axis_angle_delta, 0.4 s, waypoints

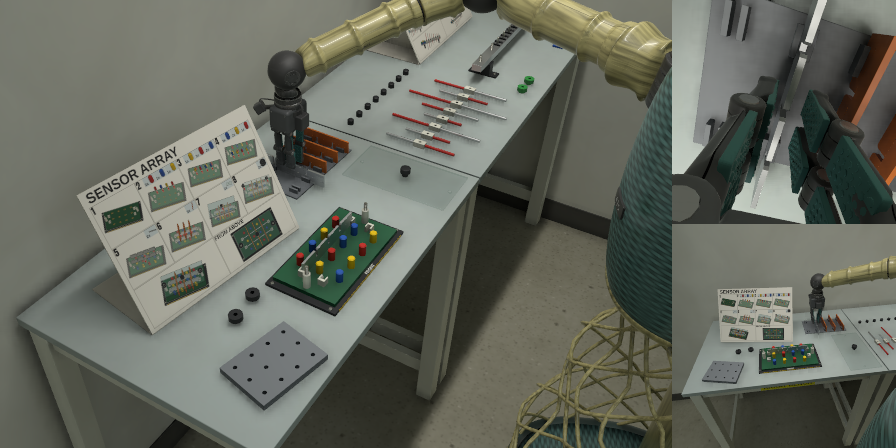R 865 -381 58, 0 1 -100, -40 -92 0, 21. Camera 549 1049 1058, 11 -76 -64, -99 -15 1

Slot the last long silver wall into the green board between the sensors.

position: 0.1 0.1 -1.1; rotation: 0.21 -0.85 -0.48 0.3
